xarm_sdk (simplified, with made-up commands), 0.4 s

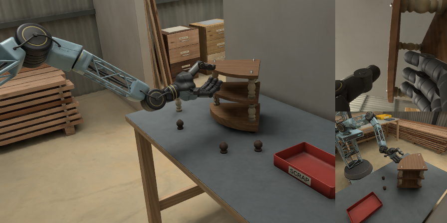R 1121 31 247, 99 -9 12, 12 -1 -99, 37, tips 0 -31 176, 30 30 178, 0 29 178, -30 29 178. Base. Camera 237 -1013 684, 49 78 -39, 82 -56 -10
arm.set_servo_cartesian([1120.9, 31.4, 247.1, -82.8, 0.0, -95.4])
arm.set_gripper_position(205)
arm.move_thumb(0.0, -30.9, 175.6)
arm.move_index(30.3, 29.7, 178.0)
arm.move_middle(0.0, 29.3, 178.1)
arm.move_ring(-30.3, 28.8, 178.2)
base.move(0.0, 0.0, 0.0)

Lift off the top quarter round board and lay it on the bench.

arm.set_servo_cartesian([1173.8, 26.8, 247.9, -82.8, 0.0, -95.4])
arm.set_gripper_position(154)
arm.move_thumb(0.0, -29.7, 175.2)
arm.move_index(30.3, 28.1, 178.9)
arm.move_middle(0.0, 27.4, 178.9)
arm.move_ring(-30.3, 27.2, 178.9)
base.move(-0.2, 0.0, 0.0)
